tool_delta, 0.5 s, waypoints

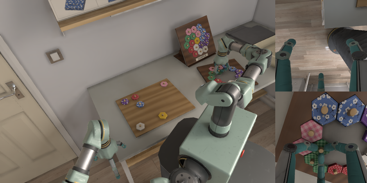R 463 965 1108, 0 100 0, 24 0 -97, 20, tips 0 -18 132, 16 9 132, -16 9 132. L -228 822 411, 0 100 0, 62 0 79, 142, tips 0 82 147, 71 -41 147, -71 -41 147. Base. Camera 1781, -10 70 71, 99 14 0

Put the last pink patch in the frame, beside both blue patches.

R500500494500500500503t500498501i501501501m499501501 L500500500500500500500 B500500500
